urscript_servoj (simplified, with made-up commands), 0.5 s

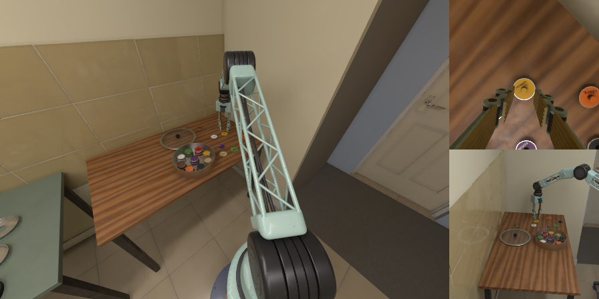R joints 31 62 60 1 59 24, 899 -522 70, -1 2 -100, -83 -56 0, 44. Torso joints 151. Base. Camera 46 157 769, 59 -47 -65, -62 -78 0
servoj([0.5444, 1.0900, 1.0404, 0.0121, 1.0267, 0.4241])
rq_move(191)
set_torso([0.151])
set_base([0.000, 0.000, 0.0000])

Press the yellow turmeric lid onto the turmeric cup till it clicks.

servoj([0.5410, 1.0987, 1.0613, 0.0022, 0.9817, 0.4326])
set_base([0.000, 0.000, -0.0001])
